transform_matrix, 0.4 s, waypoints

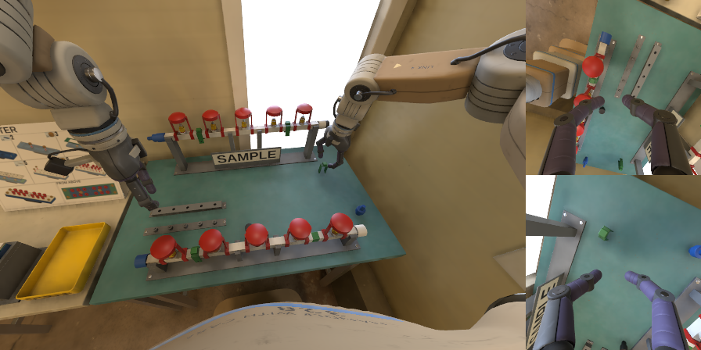R 520 -308 141, 17 -2 -99, -91 -38 -15, 34, tips 0 -25 146, 0 25 147. L 345 192 273, -1 1 -100, 93 37 -1, 25, tips 0 21 146, 0 -21 146. Base. Camera 97 -12 586, 65 -10 -75, -15 -99 0
right matrix: 0.376 -0.911 0.170 0.520 -0.923 -0.385 -0.023 -0.308 0.086 -0.148 -0.985 0.141; gripper: 0.034; thumb: 0.000 -0.025 0.146; index: 0.000 0.025 0.147
left matrix: -0.366 0.931 -0.011 0.345 0.931 0.366 0.005 0.192 0.009 -0.009 -1.000 0.273; gripper: 0.025; thumb: 0.000 0.021 0.146; index: 0.000 -0.021 0.146
base: 0.000 0.000 0.000

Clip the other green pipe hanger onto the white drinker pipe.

right matrix: 0.892 -0.386 0.236 0.565 -0.391 -0.920 -0.030 -0.340 0.229 -0.066 -0.971 0.118; gripper: 0.033
left matrix: -0.495 0.869 0.000 0.384 0.869 0.495 0.005 0.219 0.004 0.002 -1.000 0.311; gripper: 0.026
